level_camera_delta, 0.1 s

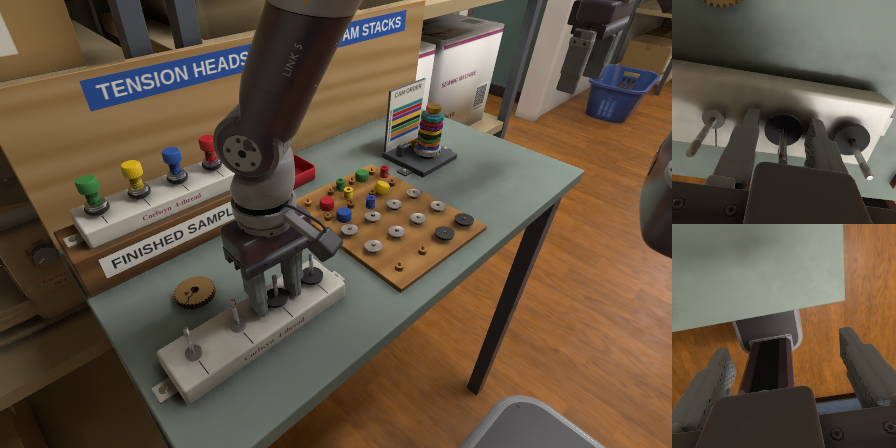R 422 243 717, 0 100 0, 74 0 67, 94. L -76 408 370, 1 100 0, 75 0 66, 42. Base. Camera 454, 0 62 78, 100 -1 0

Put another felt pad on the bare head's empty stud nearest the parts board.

R500500500500500500500 L500493499 B500500500
